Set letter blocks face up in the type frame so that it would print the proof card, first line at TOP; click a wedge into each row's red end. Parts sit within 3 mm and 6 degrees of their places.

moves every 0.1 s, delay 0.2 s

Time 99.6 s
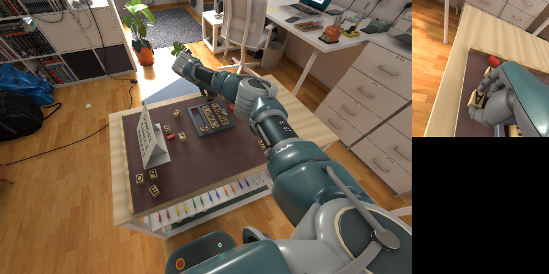C555 R506629406499598520600499509017t515524624i515568625m507544574r490540566l479539559e532571329

R500483499t500508498i501492497m500500498r500500498l500500499
R500479499t501513497i502487496m500500497r500500497l500500497
R499483496500494500500t501514496i502487496m500500497l501500497
R499490492500486500500t501514497i502487497m500500497r500500497
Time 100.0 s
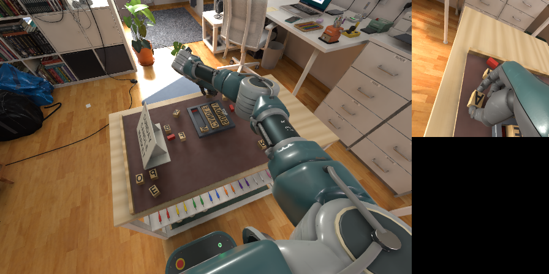C555 R506626406499598520600499509015t515525624i515566626m507544574r490540566l479539559e533570329

R499494486500475500500m500500497r500500497l501501498e543497499
R499494482500465500500i502486496m500500497l500500498
R498493479500460500500m500500497r500500497l500500498
R498494479500459500500m500500497l500500498
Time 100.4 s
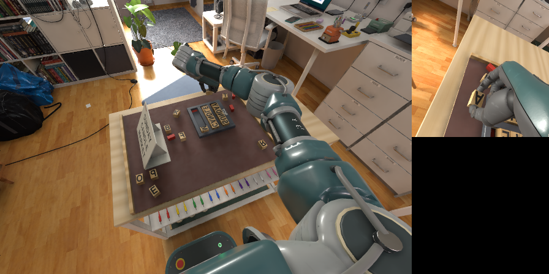C555 R506621403495598520596499527014t515526624i515566625m507544570r491540562l479539556e544568329

R497495479500459500500m500500497r499500497l500501498
R497496480500459500500e545493485
R496496480500459500500m500500497r500501498l500501498e541492484
R496496480500459500500e537493483
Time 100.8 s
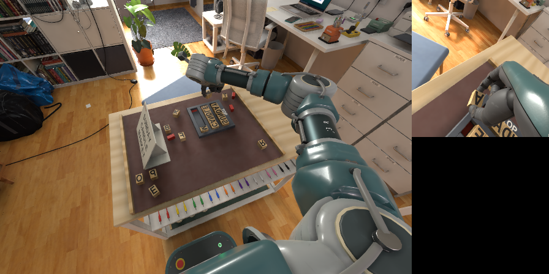C554 R505619394485598513560499580014t515526624i515565625m507544565r490540558l479540553e570566324

R496497480499459500500e534495482
R497498481499459501500m500501499r499501499l500501499e528495484
R496499481500459501500e523495486
R496499481500460501500
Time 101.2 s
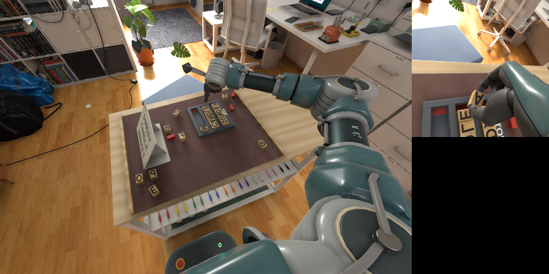C554 R503618387481598503513500599014t515526624i515565625m507544563r491541557l479541551e580564318

R495499481500460500500t501514496i502487496r500502499
R495499481500459500500
R495500481500459500500
R496501481500459501500
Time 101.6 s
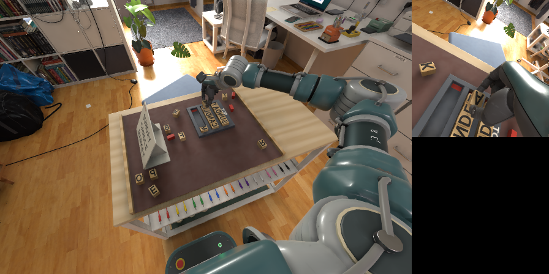C554 R501618379482598491457501590014t515526624i515565625m507545562r490542556l478542551e588561314

R495502480500458500500
R494502479500458500500
R494503479500458500500
R494503479500459500500e477507513
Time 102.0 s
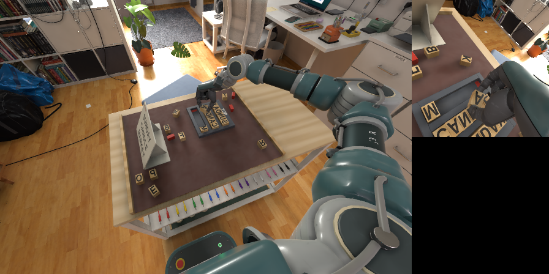C554 R500619371490598482415501552014t515526624i515566625m507545562r490543556l478542551e586564314

R494503479500459500500e474504514
R495502479500460500500
R496502484500469500500
R497501489500480500500
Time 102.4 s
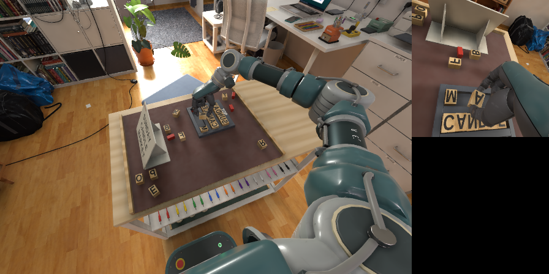C554 R498620362501598478400501496014t515526624i515566625m507545562r490543556l478542551e578567319

R499500495500491500500
hold
hold
hold
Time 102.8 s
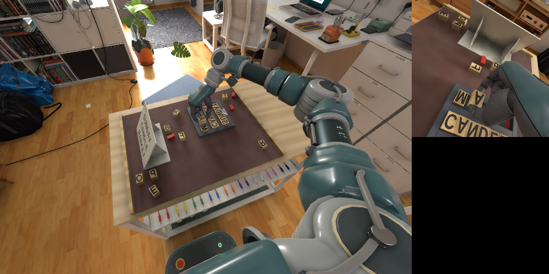C554 R497621358507598479407500464014t515526624i515566625m507545562r490543556l478542551e571568322

R499507498500500499500
R499513497
R500516496
R500512497
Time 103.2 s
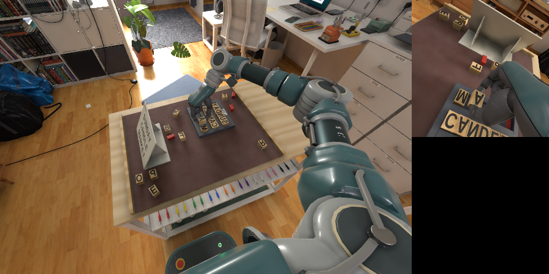C554 R497623358508597479407500464014t515526624i515566625m507545562r490543556l478542551e571569322

R501509496
R500506496
R500503497
R500501498t501510498i501490498
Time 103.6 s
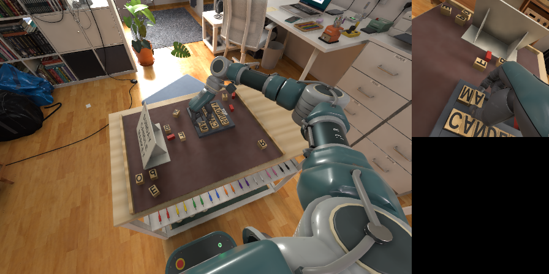C554 R498627357508597479407500464014t515526624i515566625m507545562r490543556l478542551e571571322

R500501498t500504499i500497499
R500502499t500499500i500501500
R499501499i500501500
R499498499t500498500i500502500
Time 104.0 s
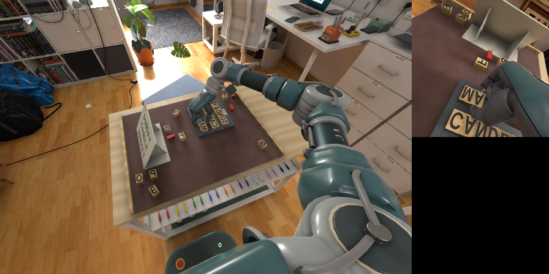C554 R498628357508598479407500464015t515525624i515567625m507545562r490543556l478542551e571571322

R499489499t500497500i500502500
R500480498500501499500i500502500e503489501
R507481496500506499500t500497500i500504500m500500501r500499501l500500501
R518489492499513499500m500499506r500498504l500499504
R534494488497524500500i500503500m499500507l501497504
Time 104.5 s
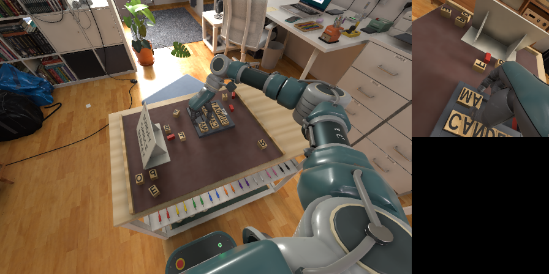C555 R498624356509597479406501465019t515522624i515569625m507545562r490543556l478542551e571569322

R545493484496533500500m499500506r500499506l500499504
R551494481495537500500m500500506l500500502
R551495480495538501500m500500502r500500504l500500502
R551497480495538501500m500500502
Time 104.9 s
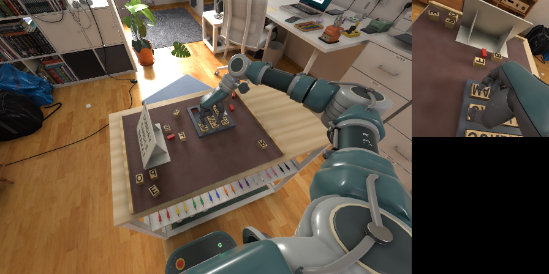C555 R510620352503597474400501495023t515521624i515573625m506544569r490541560l478539555e589566312

R552499480495537502500m500500502r500500502l501500502
R552502479495537503500m500500502r500500502
R552504479495538503500l500500502
R552505479496538503500m500500501r500499501e521469439
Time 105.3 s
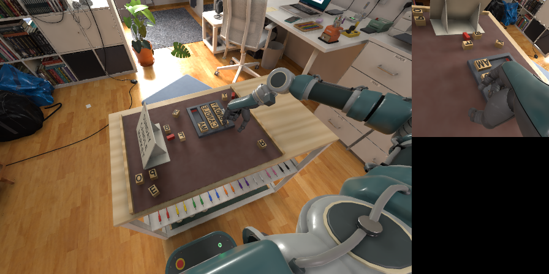C554 R530619344486595471411501547023t515520624i515573625m506544572r490541564l478539557e610557289

R550506480497536504500
R538505484498527503500l501500501
R524504489499517502500
R509502495499508501500
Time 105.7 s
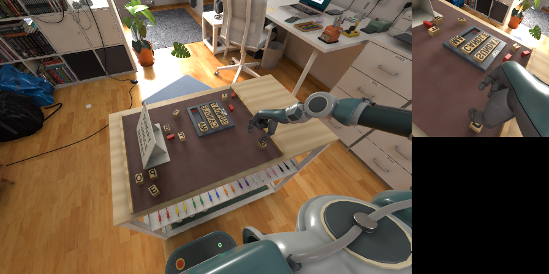C554 R550621336467592479448501585023t515520624i515573625m506544574r490540566l478539559e619544264

hold
R499500500500500499500
hold
hold
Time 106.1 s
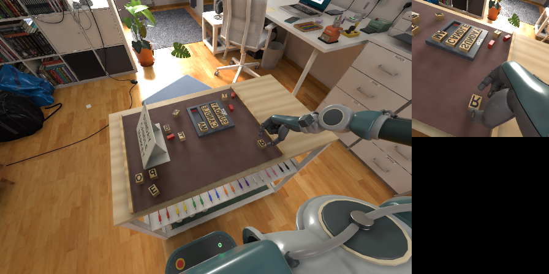C554 R556622333462591483462502593023t515520624i515573625m506544574r490540566l479539559e620540257

hold
hold
R498499500
hold
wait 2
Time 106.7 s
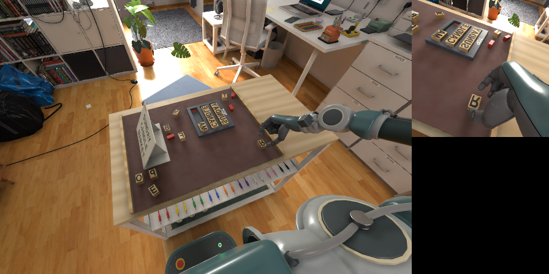C554 R556622334463591483462502592023t515520624i515573625m506544574r490540566l479539559e620540257

R498508500
R497515500501500500500
R498518500
R499514500t500502500i500497500
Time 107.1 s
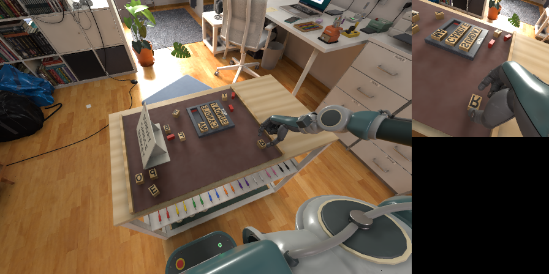C554 R556624334463591483462502592023t515520624i515573625m506544574r490540566l479539559e620540258

R499509499t500504500i500495500
R499504499500500500500
Rt500503500i500495500
R498499500t500503500i500495500
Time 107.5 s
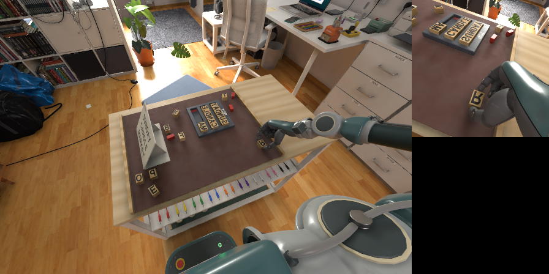C554 R556629334463591484462501592019t515523624i515570625m506544574r490540566l479539559e620542261

R498495499
R499491499t500501500i500498499
R499484499t500506499i501493498m500500499r500500498l500500499
R498479500500499500500t501512497i502488496m500500497r500500497l500500497
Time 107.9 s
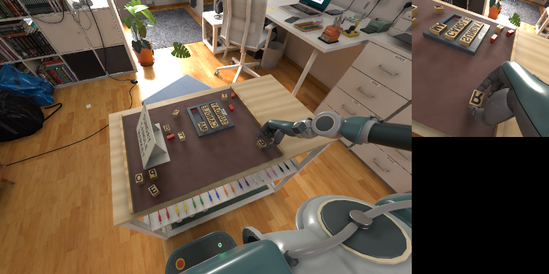C554 R556628334463591483462501592016t515524624i515567626m506544574r490540566l479539559e620542260

R491482503500494500500t501514497i502487497
R481487509500488500500t501514497i502487497m500500497r500500497l501500497
R465491517500477500500m500500497r500500497l501501498
R453491523500468500500m500500497l501501498
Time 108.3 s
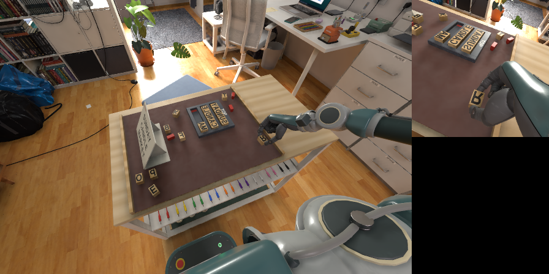C554 R552621336464591480454501589014t515526624i516566625m507544571r490540563l479540556e620543261

R445491526500463500500m500500497r500500497l500500498
R444493527500462500500
R444496526500462500500m500500497r500501497l500500498
R445499524500462500500
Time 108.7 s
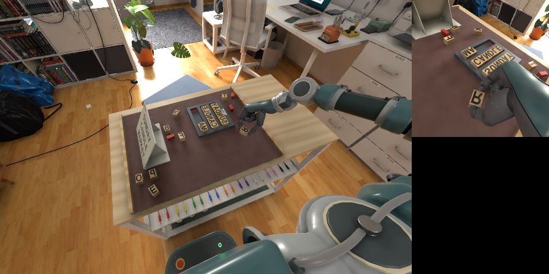C554 R533618345477591465418501557014t515526624i516566625m507544567r490540559l479540554e611556287

R445501523500463500500e437522565
R445503523501463500500m500501497r499501498l500501498e425515563
R444504523501462500500
R447506521501464500500
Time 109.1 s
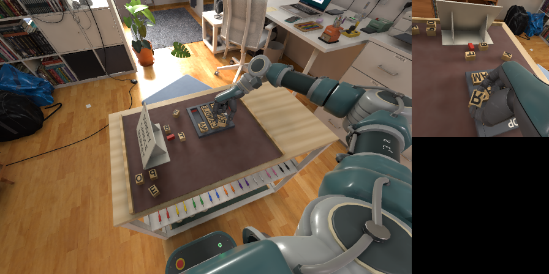C554 R515619354495591458401501514014t515526624i516566625m507544565r490541558l479540552e594565308

R459504515500472500500t502513497r500502499
R474503509500482500500
R489501503501492500500
R497500500
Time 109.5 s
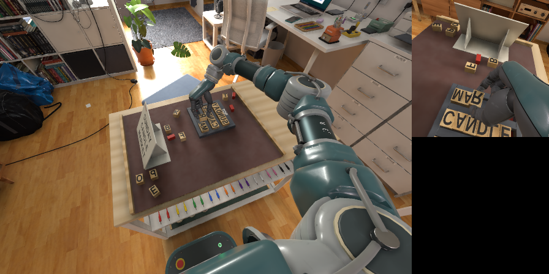C555 R497620363513591460405500469014t515526624i516566625m507545563r490542556l478541551e561568326

hold
hold
R499506499500500499500
R499512498
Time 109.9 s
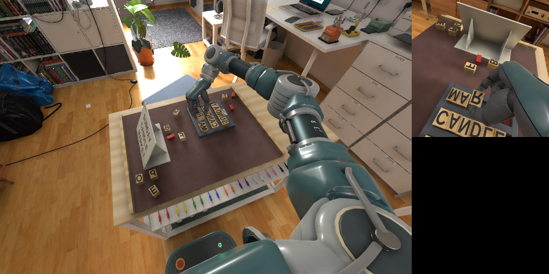C554 R495621364515591461406500465015t516526624i516565625m507545563r490543556l478541551e554568328

R500515497
R501512498
R501509497
R501506496
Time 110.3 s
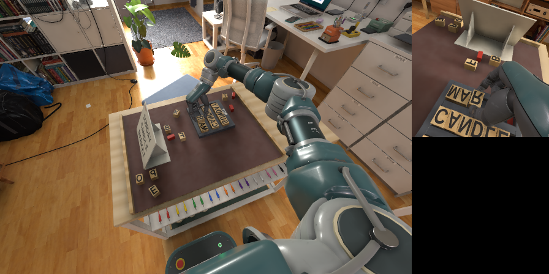C555 R495626363515591461406501465015t516526624i516565625m507545563r490543556l478541551e553570328

R501504496
Rt501510497i501490497
R500501499t500503499i500497499
Rt500499500i500501500
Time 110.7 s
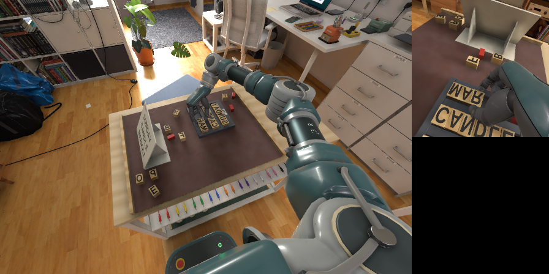C554 R496628363515591461406501465015t516526624i515566625m507545563r490543556l478541551e554571327

Rt500499500i500501500
R499498499t500498500i500502500
R499489499t500497500i500502500
R498480499501501500500t500497500i500503500
R497482500502507500500t500496500i500505500m500499504r500499504l500500502e511490500
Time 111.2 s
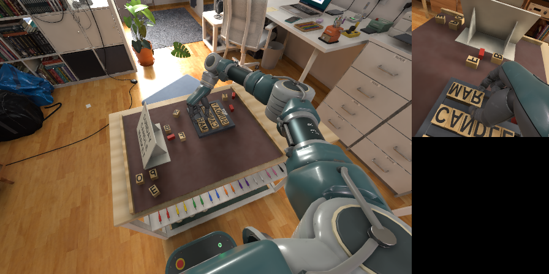C554 R496628363515591461406501465017t516524624i515568625m507545563r490543556l478541551e554572327

R495490501503515500500t500498500m500499506l500499503
R491495503504526501500m500500506r500498507l501498506
R488495505506535501500t499500500m500500506l500499504
R486495506508540500500m500500505r500500504
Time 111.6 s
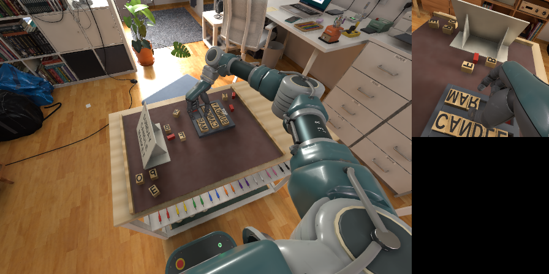C554 R494622364510592462402502478023t516520624i515573625m507544567r490542559l478541553e562568326

R485495506508541499500m500499504r500500502l500500502e534489487
R484496505507540498500m500500503r500500502e524486491
R485497505507538498500e517483494
R485498504506535497500r500500502l501500502e506486499
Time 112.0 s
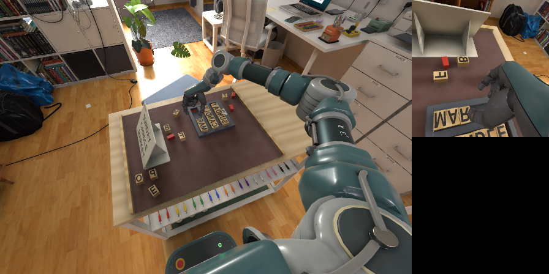C554 R488621366494595470404503526023t515520624i515573625m507544573r490541564l478540557e573566322

R486498503505534496500r500499501e499496501
R484499503505534496500e490509504
R484501505505537495500e482514507
R482500507504540494500
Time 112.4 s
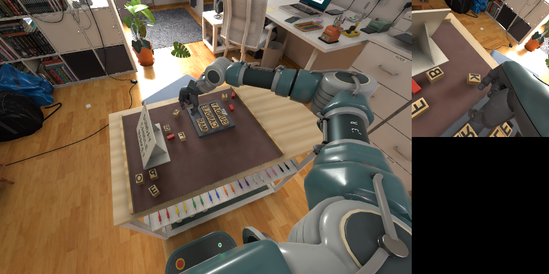C554 R482620369487598483429503570023t515520624i515573625m507544574r490541566l479539559e577561321

R481500508503542493500
R481502507502542492500
R482503508501542491500
R483503507500539492500
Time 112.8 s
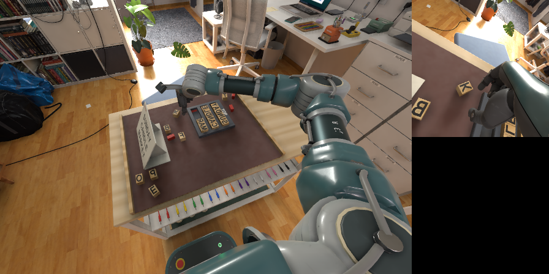C554 R476620373489599495475502597023t515520624i515573625m507544574r490540566l479539560e566565325

R487502504500529494500e453500506
R493501502500518496500
R498500501500509497500
hold
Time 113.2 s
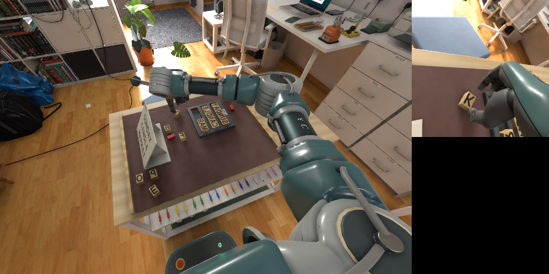C554 R470622376498600499527501596023t515520624i515573625m507544574r490540566l479539560e544567330

hold
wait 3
R500500498
hold
hold
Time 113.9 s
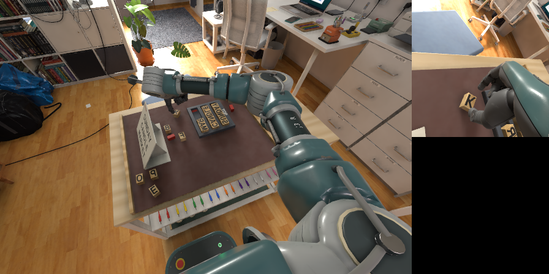C554 R469622376501600499534500594023t515520624i515573625m507544574r490540566l479539560e540567330

R500499499
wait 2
R499505499
R499513499
R499517499500499500500
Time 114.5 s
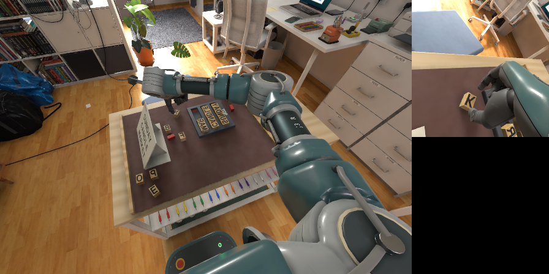C554 R469623376500600499534500594023t515520624i515573625m507544574r490540566l479539560e540567330

R499515499
R499510498t500504500i499496500
R499505498
R499501499i500495500
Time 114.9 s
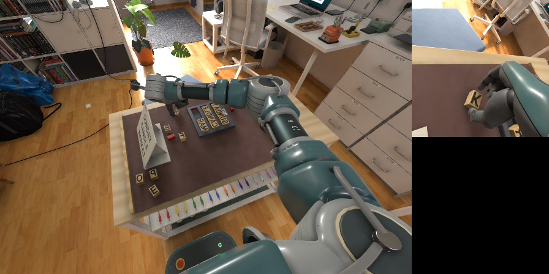C554 R469629376501600499533501594022t515521624i515573625m507544574r490540566l479539560e540570329

Rt500503500i500495500
R500497499t500503500i500495500
R500493498
R500486499i501496499
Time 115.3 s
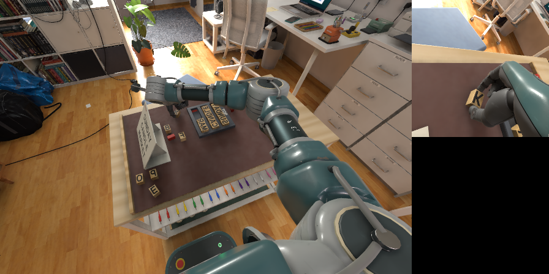C554 R469629376500600499533501594016t515524624i515568626m507544574r490540566l479539560e540571329

R499480499t501507498i502491497m500500498r500501498l500500498
R501481499500496500500t501513497i502487496m500500497r500500497
R504489497500489500500t501514497r500500497l501500497e515491501
R509494496500478500500t501514497i501488497m500500497r500500497
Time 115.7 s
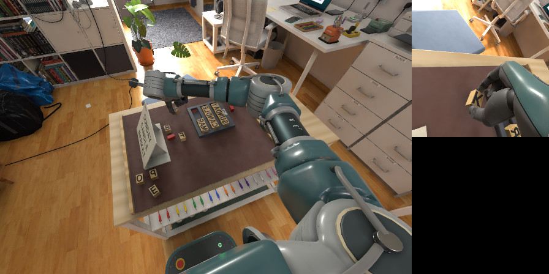C554 R469623376500600499533500594015t515525624i516565625m507544573r490540565l479540559e540569330

R513494495500467500500m500500497r500500497l501500498
R516494494500461500500m500500497r500500497l500500498
R516494494500459500500m500500497r500500497l500500498e547492490
R515495494500459501500e542491489
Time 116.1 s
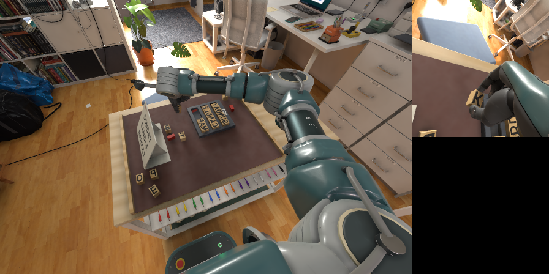C554 R473621375501600499498501600014t515526624i515566625m507544570r490540561l479540556e551565329

R514496494500459501500m500500497r500501497l500501498
R515498494500458500500
R515498494500458500500m500500497l500501498
R516499495500459501500
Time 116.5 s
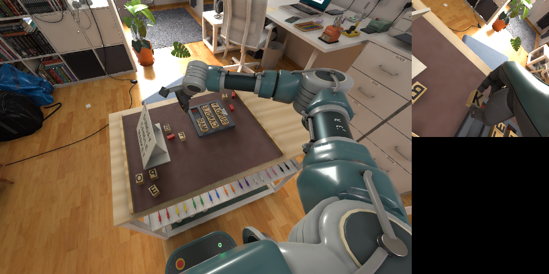C554 R479619373501600499443501582014t515526624i515566625m507544566r490540558l479540553e568562325

R515500495500460501500m500501498r499501499l500501499
R515501495500460500500
R515502494500459500500
R515503493500458500500r500502499l500500499
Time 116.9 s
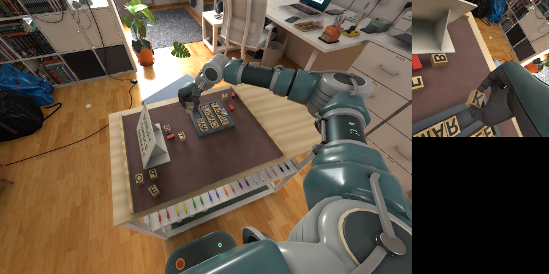C554 R486619371501600499405501531014t515526624i515566625m507545563r490541557l478541552e576563321

R515503493500458500500e486506506
R512502494500465500500
R508500496500475500500
R504500497500486500500
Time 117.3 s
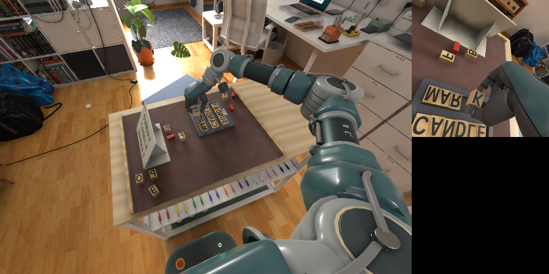C554 R492620368501600499402501481015t515526624i515566625m507545563r490543556l478542551e574565322

hold
hold
R500501499
R499506498500499499500
